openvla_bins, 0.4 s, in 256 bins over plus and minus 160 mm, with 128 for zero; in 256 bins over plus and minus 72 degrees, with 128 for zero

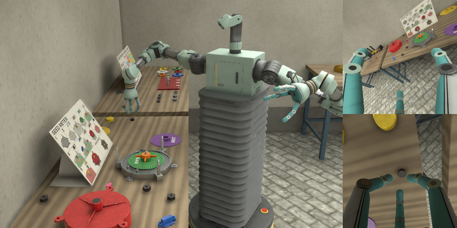R -251 -21 2188, 1 93 36, 75 -25 62, 38, tips 0 -27 146, 23 13 146, -24 14 146. L 445 -49 1482, -91 39 -12, -22 -25 94, 142, tips 0 82 147, 71 -41 147, -71 -41 147. Base. Camera 844, -3 -93 -37

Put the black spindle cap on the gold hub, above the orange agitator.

128 129 128 128 128 128 68 128 128 128 128 128 128 128 128 128 128 128 128 128 128 128 255 128 128 128 128 128 128 128 128 128 128 128 128
